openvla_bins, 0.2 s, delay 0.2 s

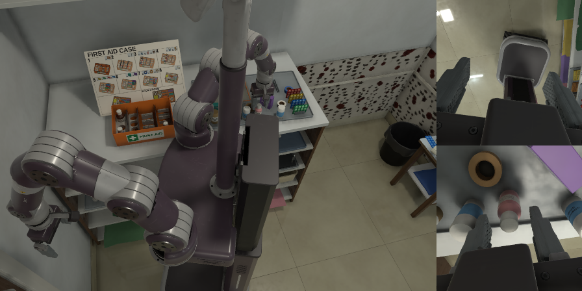R 192 -188 1519, -3 62 79, 97 -15 16, 50. L -478 275 978, -2 61 79, 11 -79 61, 94. Base. Camera 1168, 2 -61 -80

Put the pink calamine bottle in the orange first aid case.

128 128 128 128 128 128 27 128 128 128 128 128 128 255 128 128 128
